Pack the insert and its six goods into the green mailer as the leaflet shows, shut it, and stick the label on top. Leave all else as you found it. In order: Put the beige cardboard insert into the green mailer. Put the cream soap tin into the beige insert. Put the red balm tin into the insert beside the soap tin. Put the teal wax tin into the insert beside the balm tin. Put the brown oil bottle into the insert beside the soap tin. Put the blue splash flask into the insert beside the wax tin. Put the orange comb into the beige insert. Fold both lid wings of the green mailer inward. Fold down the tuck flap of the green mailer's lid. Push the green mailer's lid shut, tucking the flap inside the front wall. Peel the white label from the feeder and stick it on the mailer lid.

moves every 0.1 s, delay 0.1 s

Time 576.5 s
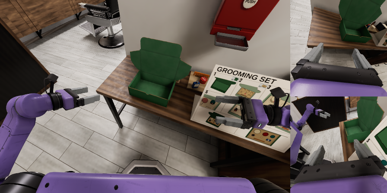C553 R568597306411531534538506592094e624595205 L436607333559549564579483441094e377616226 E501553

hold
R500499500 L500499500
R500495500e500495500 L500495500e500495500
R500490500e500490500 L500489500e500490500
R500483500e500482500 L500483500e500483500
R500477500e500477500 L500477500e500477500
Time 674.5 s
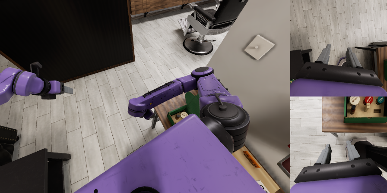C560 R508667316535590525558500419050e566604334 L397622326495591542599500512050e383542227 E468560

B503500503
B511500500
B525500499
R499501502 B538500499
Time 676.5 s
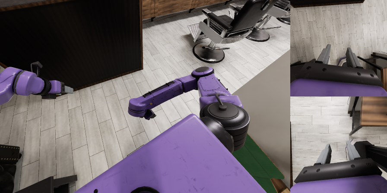C559 R509667317535590525558500418050e566604335 L397622327495591542599500512050e383542228 E468560

B500500457
R501500500 L502500501 B500500449
B500500442
B500500436
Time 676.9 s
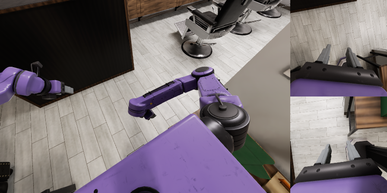C560 R509667316535590525558500419050e569604333 L397622326496591542599500512050e383542229 E468560

R501500500 B500500430
L500500501 B500500425
R501500500500501500500 B500500420
B500500417
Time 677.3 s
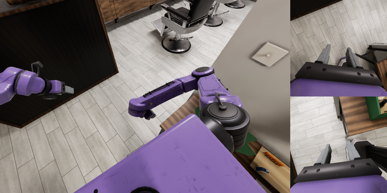C560 R509667316535590525558500419050e567604334 L397622327495591542599500512050e383542227 E468560

B500500413
L501500500 B500500411
B500500409
B500500409
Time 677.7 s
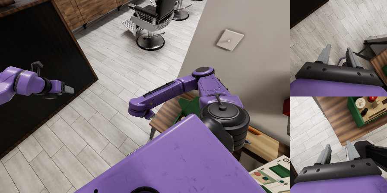C560 R509667316535590524557500418050e567604334 L397622327495591542599500512050e383542227 E468560

B500500410
B500500411
B500500412
B500500415
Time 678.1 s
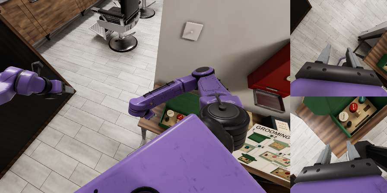C560 R509667316535590524557500418050e567604334 L398622327495591542599500512050e383542227 E468560

B500500419
B500500423
B500500428
B500500434
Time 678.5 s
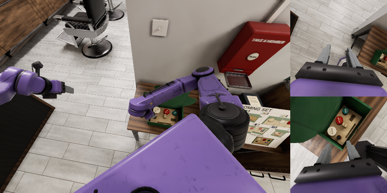C560 R509667316535590524557500418050e566604334 L398622327495591542599500512050e383542227 E468560

B500500441
L499499499 B500500447
B500500455
B500500463
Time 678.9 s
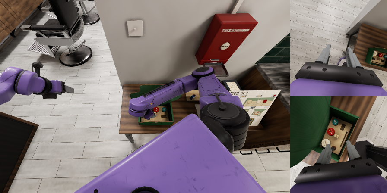C560 R509667316535590524557500418050e568604333 L397622327495591542599500512050e383542229 E468560

L499500499 B500500471
R499500500 B500500479
R499500500500499500500 L499500499 B500500487
R498500500 L499500498
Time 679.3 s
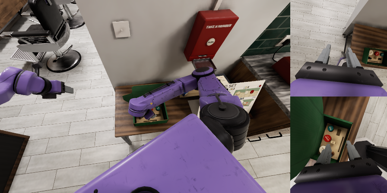C560 R509667316535590524557500418050e566604334 L397622327495591542599500512050e383542227 E468560

hold
hold
hold
hold
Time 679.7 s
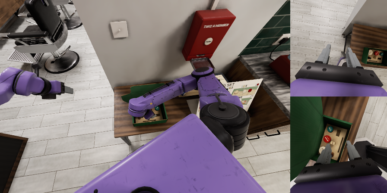C560 R509667316535590525558500418050e566604334 L397622326495591542599500512050e383542227 E468560

hold
E494499
E474494
E443486
E415478
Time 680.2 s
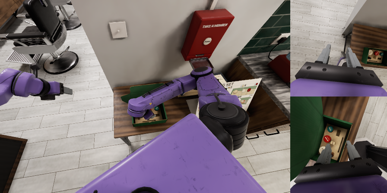C559 R507667317534590525560500420050e564604336 L395622324494591542599500514050e383542224 E467559

E403475
E414477
E443485
hold
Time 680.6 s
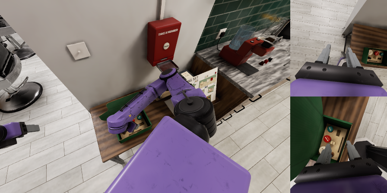C554 R478669313524590536583500445050e525605351 L370624282481591537588500547050e393544184 E447554

hold
hold
hold
hold
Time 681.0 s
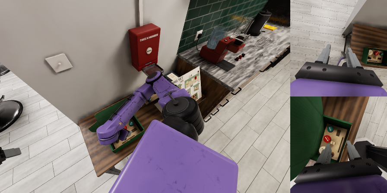C553 R470669310520590538589500454050e513606352 L366624268477591535583500556050e398544173 E441553

hold
R511506512497499499486
R523512526494498499500
R536519540490498498500
R544522547487497498500
R548522549485496497500
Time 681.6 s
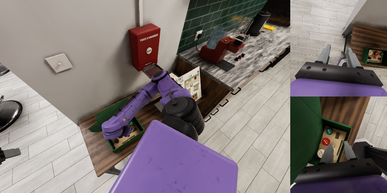C553 R475672316520592534589497455036e524605354 L366624269477591535583499556050e399544173 E441553

R549521550484496497500
R549519551487496497500
R548515552493497499500
R546507552500496502500
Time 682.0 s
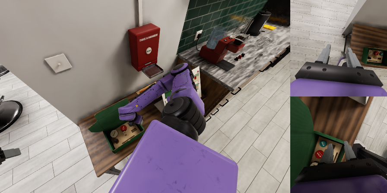C553 R489679332523595519591486460036e546593355 L366624268477591535583500556050e398544173 E441553

R543500552504495505500
R534501556502493508500
R525507560496490510500
R516514565491489511500
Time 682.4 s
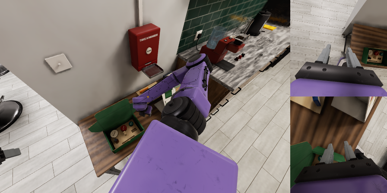C553 R503681348518596520593489465036e560579351 L366624268477591535583500556050e398544173 E441553

R510517566490489510500
R505516563497495507500
R500513558505502503500
R496510550513509499500
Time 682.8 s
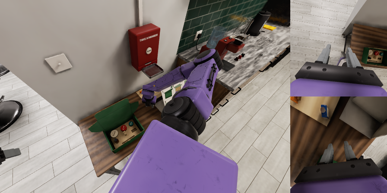C553 R508686369507599513597496476036e564574349 L366624268477591535583500556050e398544173 E441553

R493508544517513496500
R492507538519515494500
R493506534520516494500
R497509530516512495500
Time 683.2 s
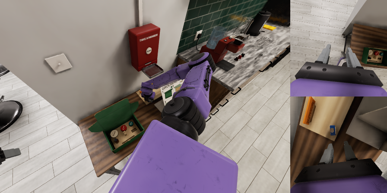C553 R506689384511596526594498465036e560580352 L366624268477591535583500556050e398544173 E441553

R502511527511508497500
R508510524
R510507521
R508503515
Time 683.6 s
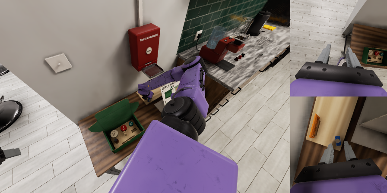C553 R506692393519591537589500455036e555585353 L366624268477591535583500556050e398544173 E441553

R505501508
hold
hold
hold
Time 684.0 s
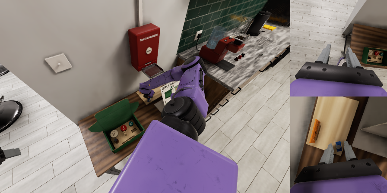C553 R508693397519591538589500455036e555585353 L366624268477591535583500556050e398544173 E441553

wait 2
R499513500500501500500
R498525501
R498533501
R498530501
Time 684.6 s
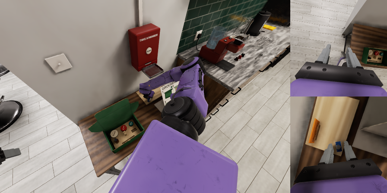C553 R508696397519591538589500454036e553587354 L366624268477591535583500556050e398544173 E441553

R499520500
hold
R500503499
R500501499500500500464
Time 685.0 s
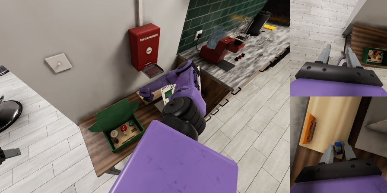C553 R508704397519591537589500454036e549591354 L366624268477591535583500556050e398544173 E441553

hold
hold
R500500500
hold
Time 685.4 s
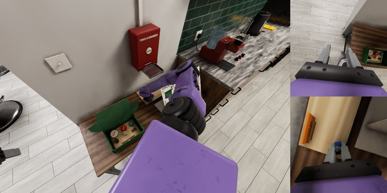C553 R508704397519591537589500454019e549592354 L366624268477591535583500556050e398544173 E441553

hold
R500483500
R499467498
R494457489
R492460476
R499468460501499498500
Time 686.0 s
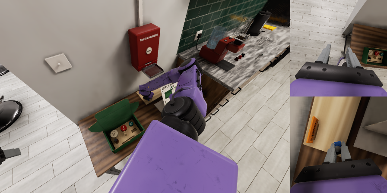C553 R508698397519591538589500454019e553587354 L366624268477591535583500556050e398544173 E441553

R511475449501498497500
R524479442501497496500
R531480438501497496500
R532480435502497495500
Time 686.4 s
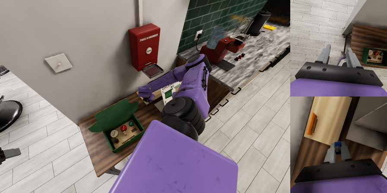C553 R509687383520590539590499456019e559581352 L366624268477591535583500556050e399544173 E441553

R528481433502498495500
R512483433502501496500
R494485435501505498500
R471490443500511501500
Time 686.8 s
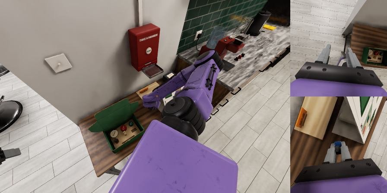C553 R517681363523588542591496458019e565575348 L366624268477591535583500556050e398544173 E441553

R452495453499515503500
R439500463499518504500e451546519
R433502468499519504500
R433503466499519504500
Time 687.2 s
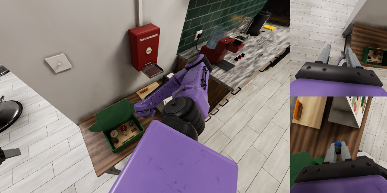C553 R509679348526588539586497449019e556584353 L366624268477591535583500556050e398544173 E441553

R435502462500519505500
R441500454501519504500
R449499449502518503500
R456500454500517501500
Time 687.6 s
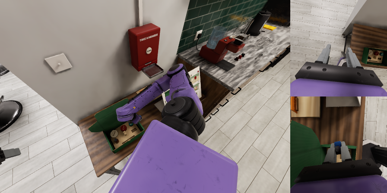C553 R486679335530590532571501430019e537598356 L366624268477591535583500556050e398544173 E441553

R461501465498515501500
R473501479496510501500
R485501490497506501500
hold
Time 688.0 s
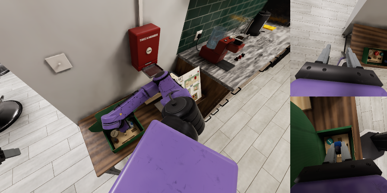C553 R473679323534590526558501419019e521606353 L366624268477591535583500556050e399544173 E441553

hold
hold
hold
hold
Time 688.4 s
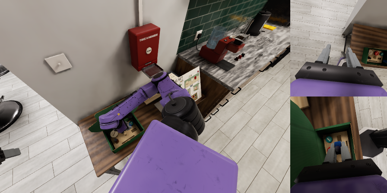C553 R471680322534591524557500418019e520607353 L366624268477591535583500556050e398544173 E441553

R509511506
R517523512
R521536514e521511495
R518542512
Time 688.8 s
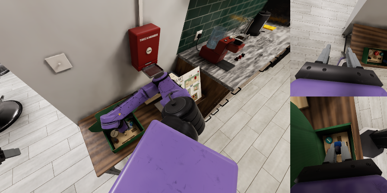C553 R474682323534591524557500418019e523607353 L366624268477591535583500556050e399544173 E441553

R512543507500500500500
R506541504
R502533501
R501525500
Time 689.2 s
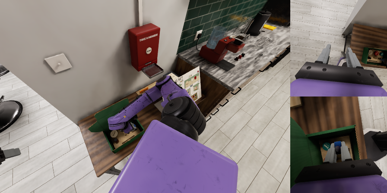C553 R478695326535591524557500418019e526612350 L366624268477591535583500556050e398544173 E441553

R500519499
R501516500
R500511500
hold
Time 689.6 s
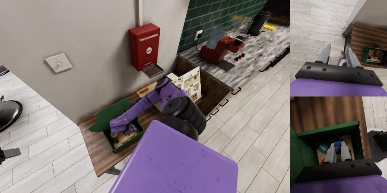C553 R478703326535591524557500418019e525615349 L366624268477591535583500556050e398544173 E441553

hold
hold
hold
R500500500500500500510
R500500500500500500508
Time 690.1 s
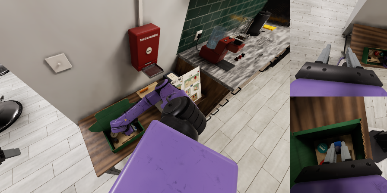C553 R478704326534591524557500418019e525616348 L366624268477591535583500556050e398544173 E441553

hold
hold
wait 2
R500483500
R501465500
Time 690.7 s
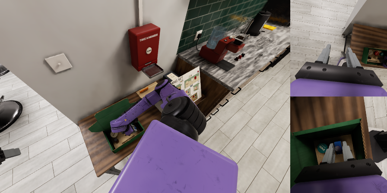C553 R478704326534591524557500418027e525616348 L366624268477591535583500556050e398544173 E441553

R504446503
R510439507
R524444517
R537453527500500499495
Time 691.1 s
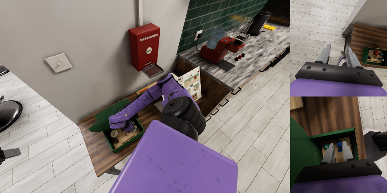C553 R480689328534591524557501418027e528609352 L366624268477591535583500556050e398544173 E441553

R548462535
R552466539
R551467542
R547468546
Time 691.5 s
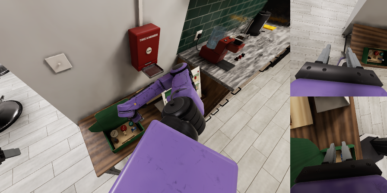C553 R493677338534591524557500418022e543595355 L366624268477591535583500556050e398544173 E441553

R536468552501500498500
R523470558502500497500
R505473563503500496500
R488478565503500495500
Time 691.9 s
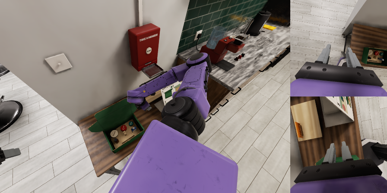C553 R504668352535590524557500418022e558580353 L366624269477591535583500556050e398544173 E441553

R473485564504500495500
R464493561504500495500
R460505558504500495500e457530513
R459517555504499495500e454536510
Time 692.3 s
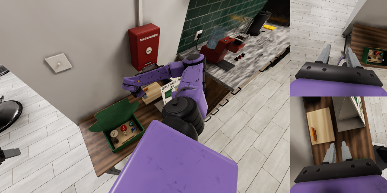C553 R497662374540587528557500418022e554582354 L366624268477591535583500556050e398544173 E441553

R462532549503499496500
R466544543503499496500
R470553537503499497500
R474557533503499497500
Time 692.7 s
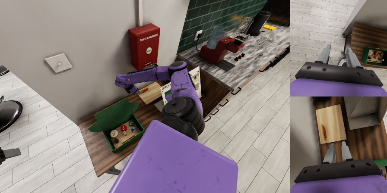C553 R485672390545584530557499418022e539593357 L366624268477591535583500556050e398544173 E441553

R482555534503499498500
R492548536
R506536538502499499500
R518525539
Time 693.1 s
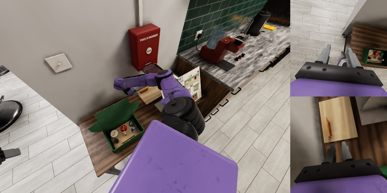C553 R480688401547582532557499418022e524604354 L366624268477591535583500556050e399544173 E441553

R526516539
R530510539
R530508538
R529506536
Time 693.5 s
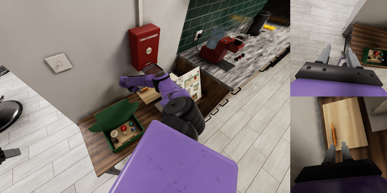C553 R487693414547582532558499418022e521607353 L366624268477591535583500556050e398544173 E441553

R526504529
R522502522
R515501512
hold
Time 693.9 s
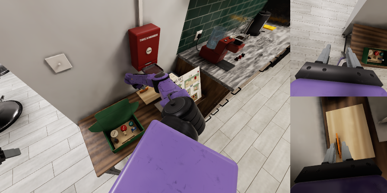C553 R495695423547582533558499418022e520608352 L366624268477591535583500556050e398544173 E441553

R503500502
hold
hold
hold
hold
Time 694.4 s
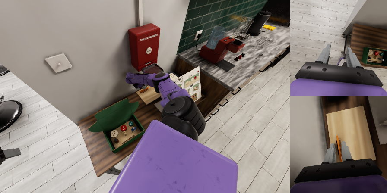C553 R497695424547582533558500418022e521608352 L366624268477591535583500556050e398544173 E441553

R498511500
R497521501
R497527500
R498525500
R499516500
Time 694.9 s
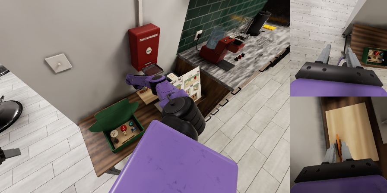C553 R496699424547582533558500418022e515611350 L366624268477591535583500556050e398544173 E441553

R500509500
hold
R500501499500499500478
hold
